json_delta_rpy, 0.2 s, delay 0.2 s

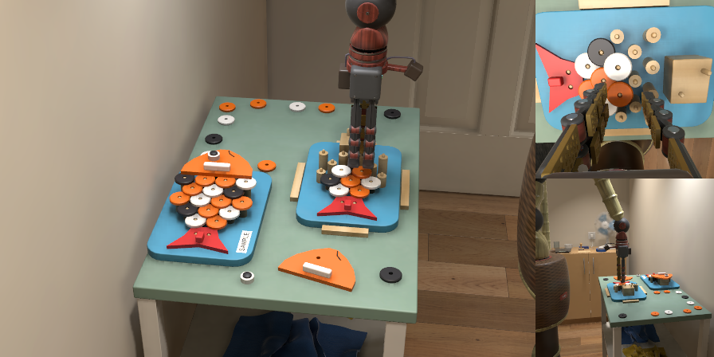R 451 195 865, 1 0 -100, 50 -87 0, 40. Base. Camera -244 1333 1669, 52 -65 -55, -79 -62 -2

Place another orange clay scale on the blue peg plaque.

{"arm": {"position": {"x": 33.8, "y": -32.0, "z": 4.5}, "grip": 0.33}}
